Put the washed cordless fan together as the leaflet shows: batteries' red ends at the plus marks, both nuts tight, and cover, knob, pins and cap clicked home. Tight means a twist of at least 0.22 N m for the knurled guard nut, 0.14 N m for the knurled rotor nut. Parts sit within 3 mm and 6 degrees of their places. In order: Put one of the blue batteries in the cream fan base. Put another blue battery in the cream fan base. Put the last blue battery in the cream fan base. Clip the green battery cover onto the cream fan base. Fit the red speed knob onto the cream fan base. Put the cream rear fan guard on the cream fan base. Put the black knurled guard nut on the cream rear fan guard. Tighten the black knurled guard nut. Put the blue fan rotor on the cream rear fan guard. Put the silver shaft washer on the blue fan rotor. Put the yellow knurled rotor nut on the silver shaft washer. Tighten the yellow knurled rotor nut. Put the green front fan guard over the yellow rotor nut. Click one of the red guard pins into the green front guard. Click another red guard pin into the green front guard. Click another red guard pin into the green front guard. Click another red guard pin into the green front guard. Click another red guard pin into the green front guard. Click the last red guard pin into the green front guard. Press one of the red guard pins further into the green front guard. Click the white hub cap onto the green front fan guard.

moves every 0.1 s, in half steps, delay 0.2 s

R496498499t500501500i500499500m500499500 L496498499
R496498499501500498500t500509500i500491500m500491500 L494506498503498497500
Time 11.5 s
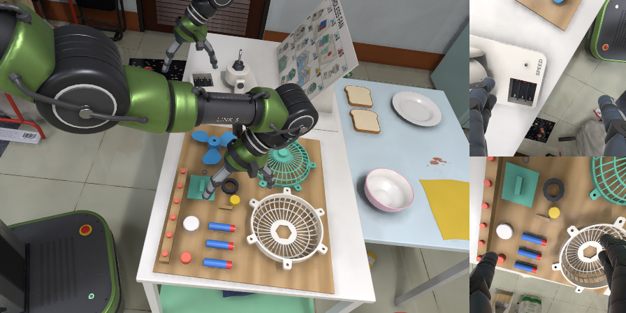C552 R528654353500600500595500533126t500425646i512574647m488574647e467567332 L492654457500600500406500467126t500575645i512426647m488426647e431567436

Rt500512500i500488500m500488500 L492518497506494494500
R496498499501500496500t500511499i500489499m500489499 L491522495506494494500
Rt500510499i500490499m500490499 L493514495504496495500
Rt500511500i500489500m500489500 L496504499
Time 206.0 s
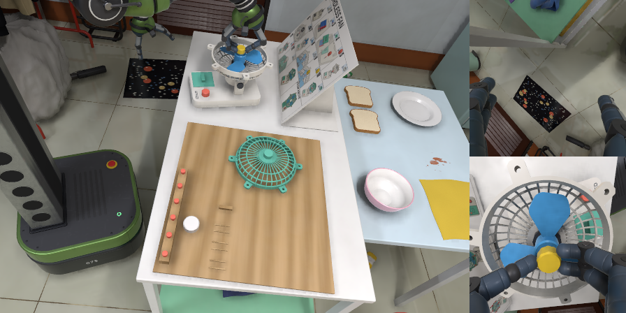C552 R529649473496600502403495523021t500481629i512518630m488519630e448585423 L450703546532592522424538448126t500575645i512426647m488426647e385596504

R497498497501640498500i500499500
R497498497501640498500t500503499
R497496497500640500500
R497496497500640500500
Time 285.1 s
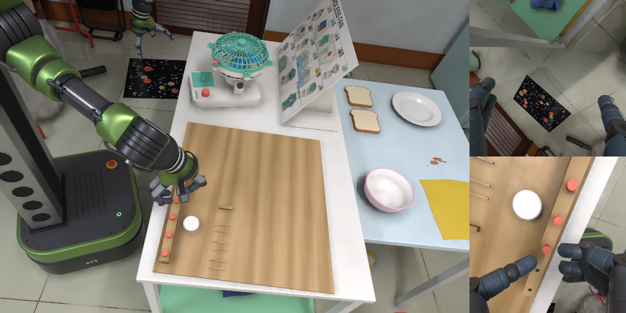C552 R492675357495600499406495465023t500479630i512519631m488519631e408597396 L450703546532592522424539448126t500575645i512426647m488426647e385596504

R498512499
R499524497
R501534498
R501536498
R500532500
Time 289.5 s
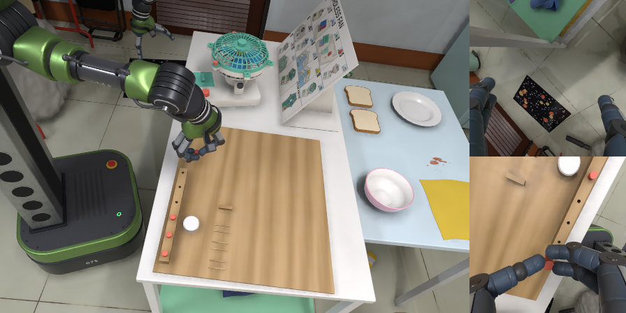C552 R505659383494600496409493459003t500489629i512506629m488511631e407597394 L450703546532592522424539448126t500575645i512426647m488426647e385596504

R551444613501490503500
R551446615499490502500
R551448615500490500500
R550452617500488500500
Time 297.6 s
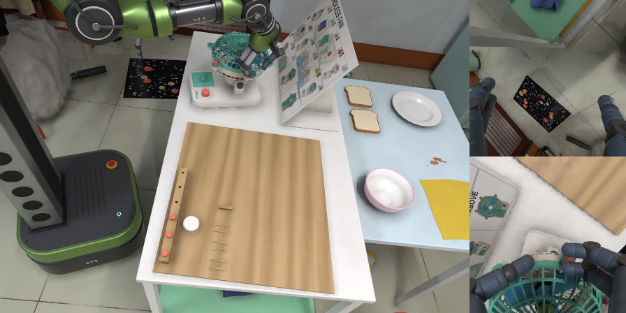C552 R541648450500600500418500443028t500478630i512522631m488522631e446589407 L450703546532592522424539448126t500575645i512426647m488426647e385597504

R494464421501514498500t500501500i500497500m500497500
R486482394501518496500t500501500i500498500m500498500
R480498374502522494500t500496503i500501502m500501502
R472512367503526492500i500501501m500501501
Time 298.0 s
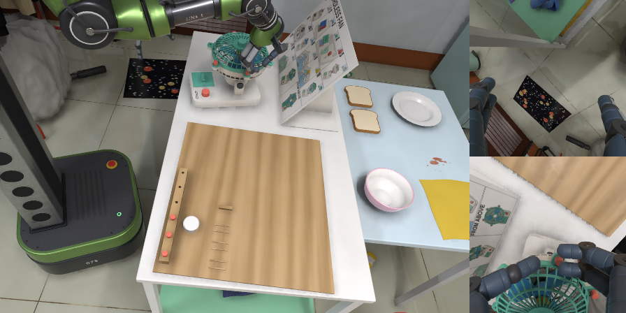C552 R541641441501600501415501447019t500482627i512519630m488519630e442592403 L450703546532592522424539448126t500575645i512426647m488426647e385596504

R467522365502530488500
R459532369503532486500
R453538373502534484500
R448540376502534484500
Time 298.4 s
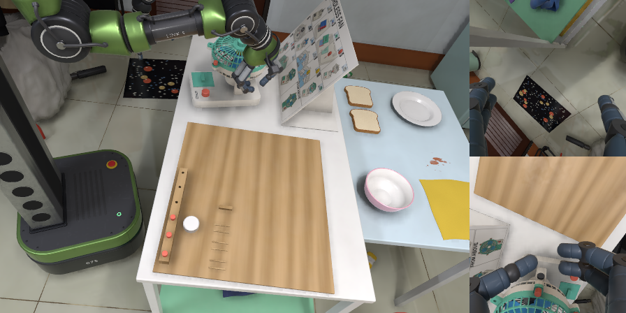C552 R536643419506600502408507461023t500480630i512519631m488519631e429595396 L450703546532592522424539448126t500575645i512426647m488426647e385596504

R443542378502536484500
R438544381501536485500
R435546384500536489500
R432548385498536495500
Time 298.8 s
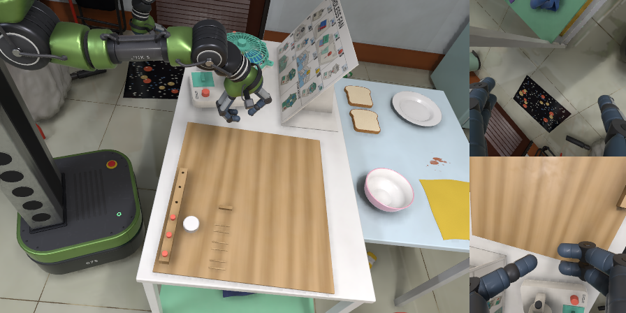C552 R528650398516599502403516481023t500479630i512519631m488519631e413597394 L450703546532592522424539448126t500575645i512426647m488426647e385596504

R431546387498536499500
R426546389499536504500
R423546393499534508500
R423544394501530515500
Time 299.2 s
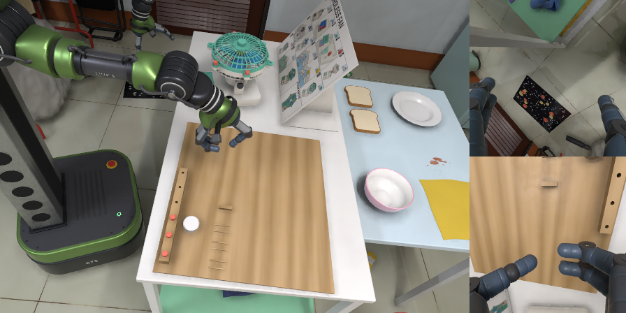C552 R516658378519598498402519502023t500479630i512519631m488519631e403597395 L450703546532592522424539448126t500575645i512426647m488426647e385596504

R423542399504528525500
R427540407507524530500
R430538414508520530500
R440538428508516524500
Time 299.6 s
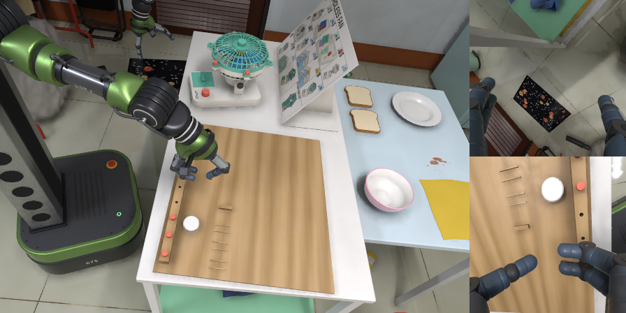C552 R503665360509600497402510520023t500479630i512519631m488519631e403596398 L450703546532592522424539448126t500575645i512426647m488426647e385596504

R452536443505512517500
R468536465
R481532483501502504500
R491522495
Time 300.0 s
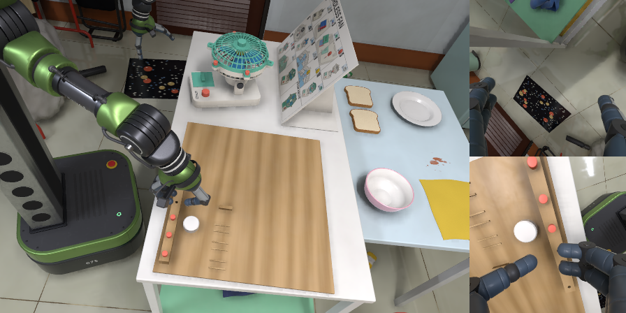C552 R493672349496600502404496529023t500479630i512519631m488519631e406597397 L450703546532592522424539448126t500575645i512426647m488426647e385596504

hold
hold
hold
hold
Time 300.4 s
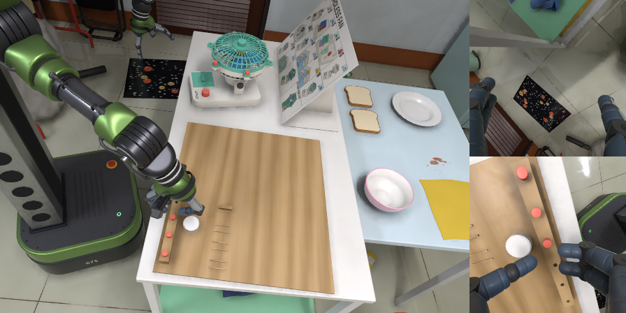C552 R492676348495600502405495529023t500479630i512519631m488519631e407597397 L450703546532592522424539448126t500575645i512426647m488426647e385596504

R496510499500502500500
R496520499
R496530499498502499500
R496534499
R497532501
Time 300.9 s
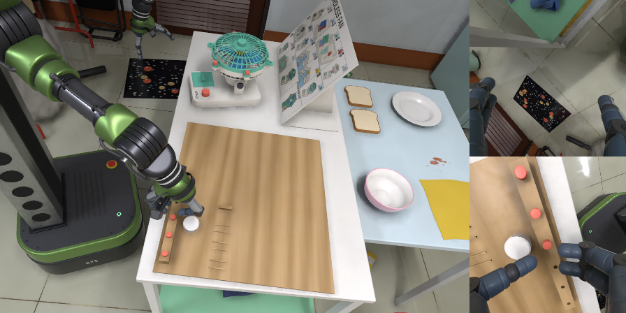C552 R491678347495600502405495530023t500479630i512519631m488519631e408597396 L450703546532592522424539448126t500575645i512426647m488426647e385596504

R497526501
R498516499
hold
hold
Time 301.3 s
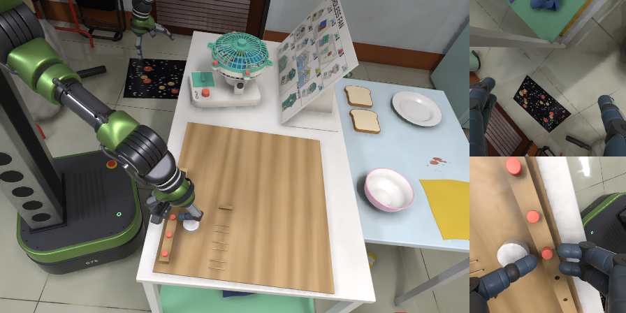C552 R491683348495600501405495530023t500479630i512519631m488519631e409597396 L450703546532592522424539448126t500575645i512426647m488426647e385596504

hold
Rt500504500i500496500m500496500
Rt500505500i500495500m500495500
Rt500505500i500495500m500495500
Rt500505500i500495500m500495500
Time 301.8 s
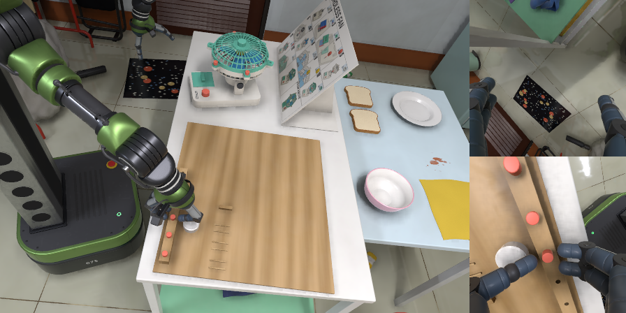C552 R491684347495600501405495530019t500481630i512518631m488518631e409597395 L450703546532592522424539448126t500575645i512426647m488426647e385596504

Rt500505500i500495500m500495500
Rt500505500i500495500m500495500
Rt500500499i500495500m500495500
R497500501t500500499i500500499m500495500
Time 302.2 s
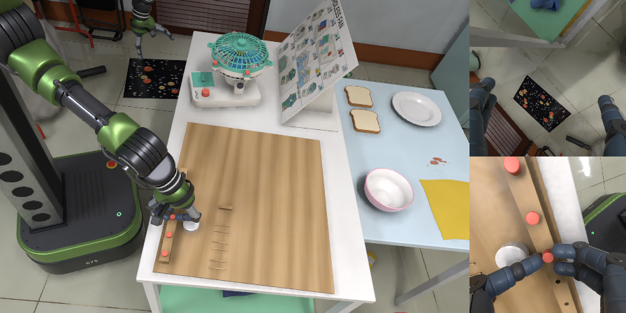C552 R491684347495600501405495530008t500487630i512512631m488512631e409597395 L450703546532592522424539448126t500575645i512426647m488426647e385596504

Rm500495500
Rt500503499i500498499m500500499
Rt500505498i500496499m500500499
Rm500500499
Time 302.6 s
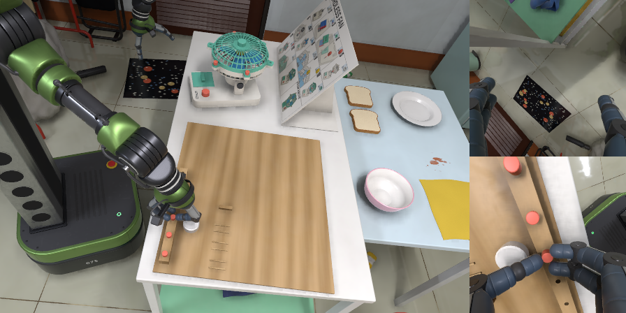C552 R491684347495600501405495530006t500486630i512511631m488506631e409597395 L450703546532592522424539448126t500575645i512426647m488426647e385596504

R497498501t500504498i500497499m500500499
R497492501
R496484501m500501500
R498478499
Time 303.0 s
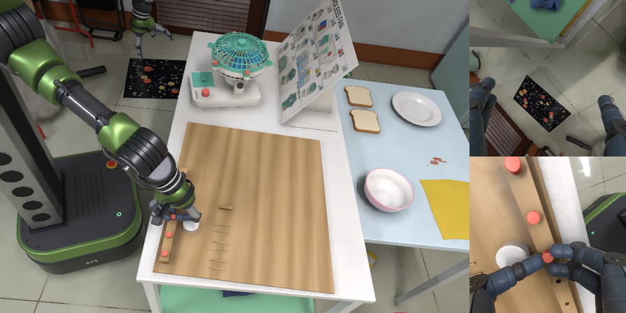C552 R491684347495600501405495530005t500487630i512511631m488507629e409597395 L450703546532592522424539448126t500575645i512426647m488426647e385596504

R498476499i500496498
R500476500t500502499
R498476499
R498474499
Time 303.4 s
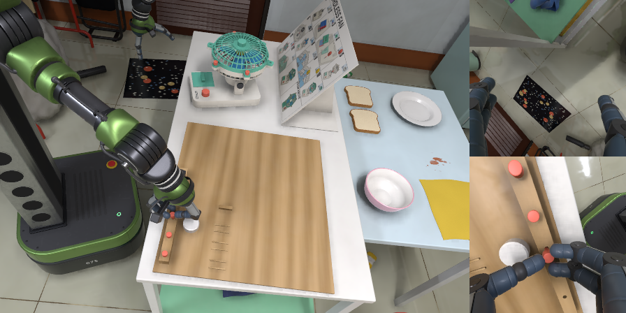C552 R491680348495600501405495530004t500488629i512511631m488507630e408597396 L450703546532592522424539448126t500575645i512426647m488426647e385596504

R498470499
R499456504500498500500
R499436508500494500500
R501414522502486501500
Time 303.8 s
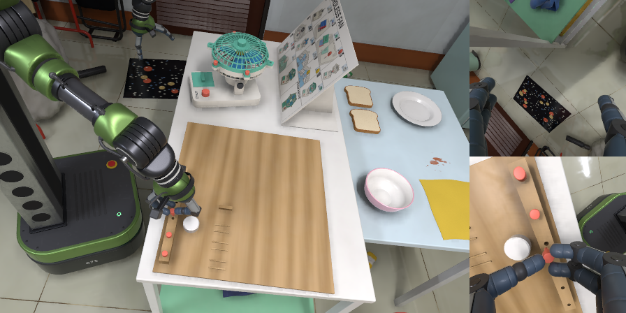C552 R491675348495600501405495530004t500488629i512511631m488507630e406597397 L450703546532592522424539448126t500575645i512426647m488426647e385596504

R502396537502480501500
R504390561499476502500m500499500
R504390580499472502500t500503499i500495498
R506400598500470500500i500495497
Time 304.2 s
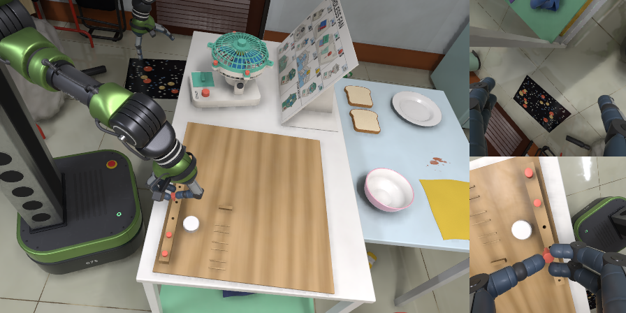C552 R492659353495600501402495521004t500488629i512511631m488507630e402596399 L450703546532592522424539448126t500575645i512426647m488426647e385596504

R507410608502468501500t500504498i500494497m500499499
R510424618502466501500m500498499
R510434624503462499500
R510446629501460498500t500504498i500493496
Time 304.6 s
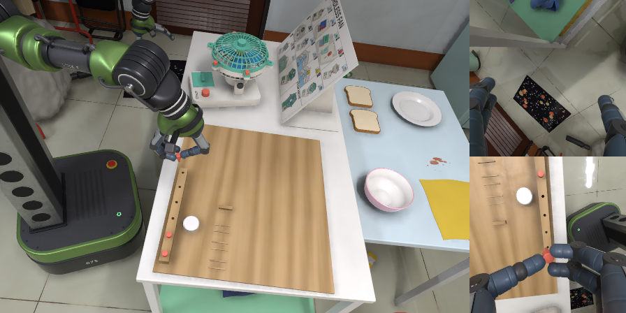C552 R493643371495600499400495502002t500489629i512511631m488506629e397596398 L450703546532592522424539448126t500575645i512426647m488426647e385596504

R511454633501460498500
R511462637503460499500
R512470640503458499500
R512478642503458499500
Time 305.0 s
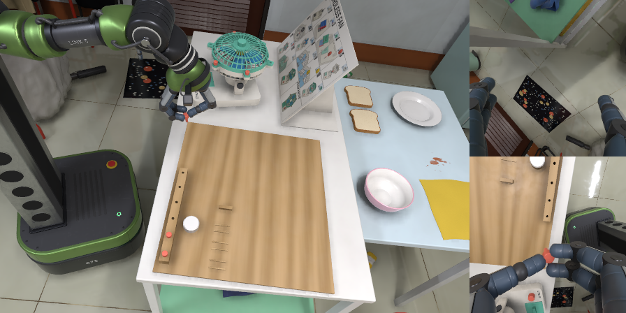C552 R496634393496600497402496479002t500489629i512511631m488505629e396596394 L450703546532592522424539448126t500575645i512426647m488426647e385596504

R512484642503458499500
R512488642502458501500
R511494644502458501500
R511498644502460501500
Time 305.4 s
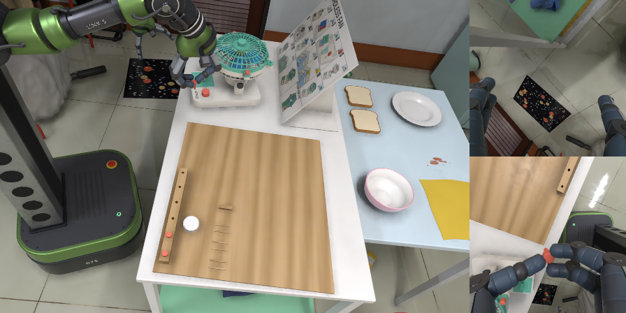C552 R498631417497600496410496456002t500489629i512511631m488505629e403597391 L450703546532592522424539448126t500575645i512426647m488426647e385596504

R511504644501460503500
R511506644501462503500
R511510644501464504500
R511516644501466504500
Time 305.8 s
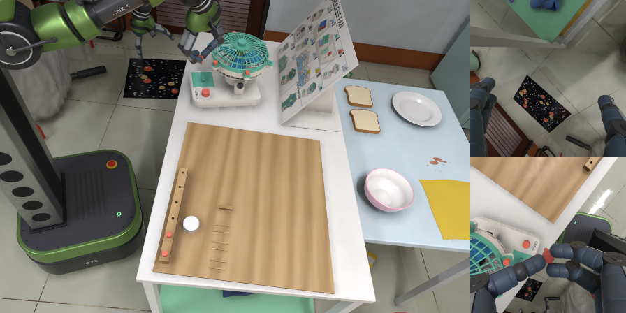C552 R500631441497600495423495436002t500489629i512511631m488505629e414597395 L450703546532592522424539448126t500575645i512426647m488426647e385596504

R512520642498468506500
R512524636498472506500
R511526625499476504500
R508532604499480502500
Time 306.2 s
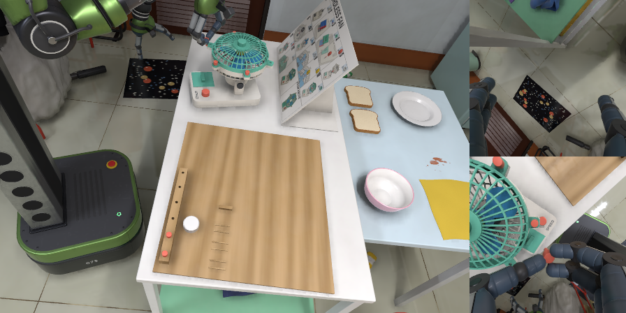C552 R503634465495600493437491423002t500489629i512511631m488505629e427595405 L450703546532592522424539448126t500575645i512426647m488426647e385596504

R505536582500486500500
R503538552500492500500t500503499i500492495
R502534526502496501500
R499524508
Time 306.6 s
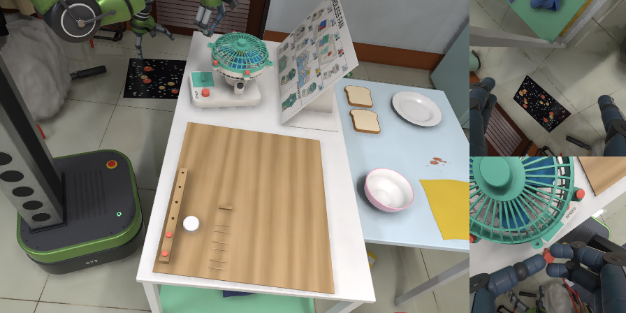C552 R504640481494599491445489417002t500489629i512511631m488505629e434592413 L450703546532592522424538448126t500575645i512426647m488426647e385596504

hold
hold
hold
hold
